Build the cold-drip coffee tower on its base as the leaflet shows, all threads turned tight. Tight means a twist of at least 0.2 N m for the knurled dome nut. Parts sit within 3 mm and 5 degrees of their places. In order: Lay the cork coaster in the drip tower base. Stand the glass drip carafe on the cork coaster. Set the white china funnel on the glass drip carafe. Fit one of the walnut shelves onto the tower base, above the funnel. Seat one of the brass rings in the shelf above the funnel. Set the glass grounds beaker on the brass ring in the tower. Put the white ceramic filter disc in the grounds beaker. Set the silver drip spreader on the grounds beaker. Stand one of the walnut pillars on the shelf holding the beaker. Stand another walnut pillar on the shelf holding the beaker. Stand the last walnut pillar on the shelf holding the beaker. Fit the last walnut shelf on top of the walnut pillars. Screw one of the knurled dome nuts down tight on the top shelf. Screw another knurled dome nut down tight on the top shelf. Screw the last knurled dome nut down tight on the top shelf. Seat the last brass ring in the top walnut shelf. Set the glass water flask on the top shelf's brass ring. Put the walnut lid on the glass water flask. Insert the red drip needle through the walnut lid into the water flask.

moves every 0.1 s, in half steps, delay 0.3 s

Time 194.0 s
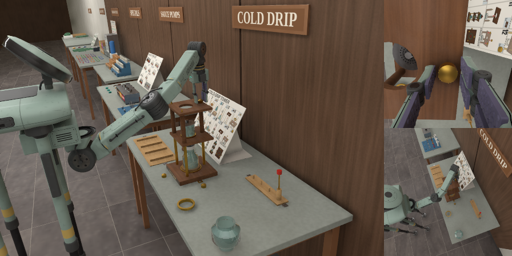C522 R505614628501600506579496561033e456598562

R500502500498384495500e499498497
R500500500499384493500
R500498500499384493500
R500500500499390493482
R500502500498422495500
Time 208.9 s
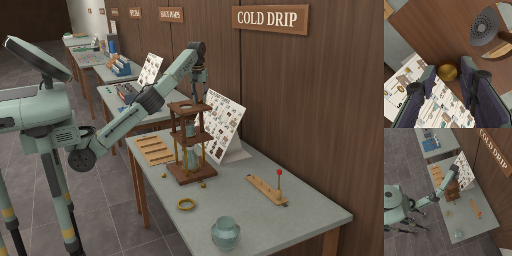C522 R504614628502600506400501508033e452592561

R500500500499394493500
R501502498498396492500
R500500500498394492500
R500500500498396495500
R499500502498394495500
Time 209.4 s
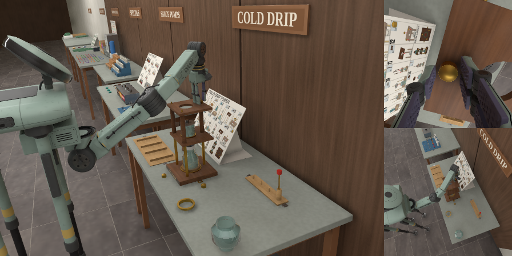C522 R504614628501600506436506423033e454594561

R502500501499394493500
R500500500499400493482
R500500500498430495500
R500500500499462497500
R499500502500486500500
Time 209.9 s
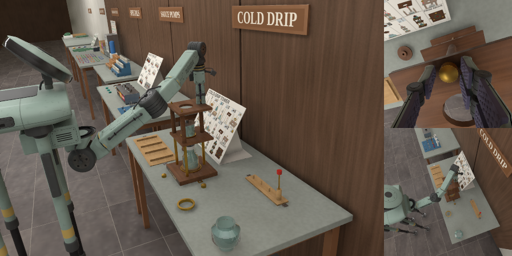C522 R505614628501600507523506403033e455596562

hold
hold
hold
hold
R500500500501540503500
